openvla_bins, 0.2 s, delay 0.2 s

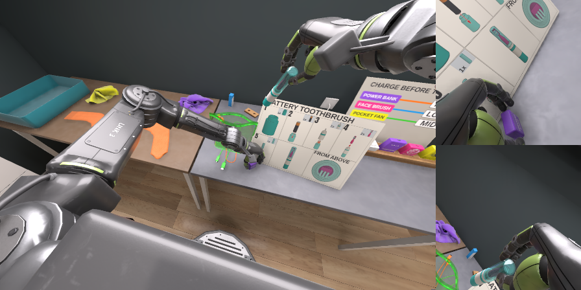R 160 -160 321, -7 16 98, -23 -96 14, 17, tips 14 29 124, 23 60 125, 6 62 125, -10 43 56, -22 42 51. L 163 86 672, 8 72 68, -88 38 -29, 50, tips 15 -14 124, 24 -79 126, 6 -79 125, -10 -41 62, -22 -39 57. Base. Camera 619, 0 -62 -79

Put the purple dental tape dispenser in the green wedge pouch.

128 128 128 128 128 128 5 128 128 128 128 128 128 128 128 128 128 128 128 128 128 128 128 128 127 136 125 130 132 128 128 128 128 128 128 128 128 128 128 128 129 128 128 129 128 128 128
